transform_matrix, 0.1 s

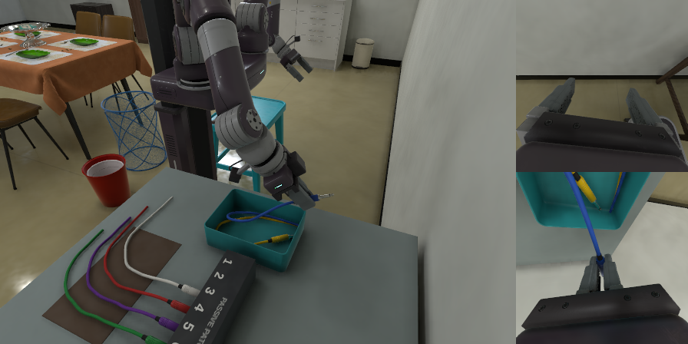R 462 -441 142, 52 30 -80, -38 92 10, 12. L 208 463 100, 79 -4 -61, -14 -98 -11, 94. Base. Camera 552 -912 559, -31 74 -59, 92 39 0
right matrix: -0.762 -0.382 0.523 0.462 -0.254 0.919 0.300 -0.441 -0.595 0.096 -0.798 0.142; gripper: 0.012
left matrix: 0.599 -0.140 0.788 0.208 -0.171 -0.984 -0.044 0.463 0.782 -0.108 -0.614 0.100; gripper: 0.094
base: 0.000 0.000 0.000

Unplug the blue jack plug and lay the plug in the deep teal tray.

right matrix: -0.713 -0.534 0.454 0.432 -0.404 0.842 0.358 -0.434 -0.573 0.072 -0.816 0.124; gripper: 0.000
left matrix: 0.599 -0.140 0.788 0.208 -0.171 -0.984 -0.044 0.463 0.782 -0.109 -0.614 0.100
